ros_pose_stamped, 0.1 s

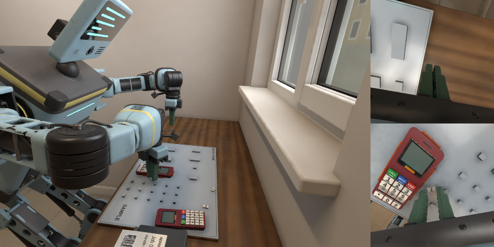R 452 -63 35, 0 0 -100, 78 -62 0, 18. L 464 271 113, 0 0 -100, 2 100 0, 3. Base. Camera 613 -682 460, -8 94 -34, 99 10 4
right_pose: {position: {x: 0.4516, y: -0.0627, z: 0.0347}, orientation: {x: 0.901, y: 0.434, z: -0.002, w: 0.002}}
right_gripper: {position: 0.0176}
left_pose: {position: {x: 0.4635, y: 0.2706, z: 0.1135}, orientation: {x: -0.010, y: -1.000, z: 0.001, w: 0.001}}
left_gripper: {position: 0.0026}
base: {forward: 0.0000, left: 0.0000, turn_left: 0.000}

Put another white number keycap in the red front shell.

right_pose: {position: {x: 0.4514, y: -0.0617, z: 0.0277}, orientation: {x: 0.901, y: 0.434, z: -0.002, w: 0.001}}
left_pose: {position: {x: 0.4635, y: 0.2709, z: 0.1136}, orientation: {x: -0.010, y: -1.000, z: 0.001, w: 0.001}}
left_gripper: {position: 0.0063}
base: {forward: 0.0000, left: -0.0002, turn_left: 0.000}
